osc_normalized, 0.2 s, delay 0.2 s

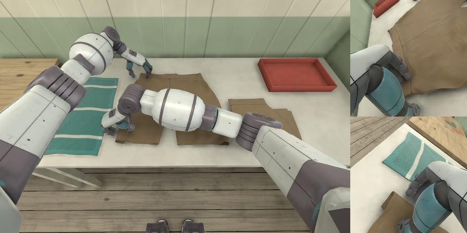R 476 260 22, 1 -3 -100, 1 100 -3, 59, tips 21 18 153, 30 98 155, 6 98 154. L 852 208 23, 0 1 -100, -4 100 1, 59, tips 21 -19 153, 30 -98 155, 6 -98 154. Base. Head 0 58. Camera 129 0 707, 53 0 -85, 0 -100 0

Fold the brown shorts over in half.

[0.001, -0.013, 0.000, 0.000, 0.000, 0.000, 0.70, 0.009, 0.089, -0.025, 0.000, -0.066, -0.016, 0.000, -0.040, -0.009, 0.000, -0.013, -0.001, 0.000, 0.000, 0.000, 0.19, 0.001, -0.023, 0.002, 0.000, 0.031, 0.001, 0.000, 0.020, -0.001, 0.000, 0.000, 0.000, 0.000, 0.000]
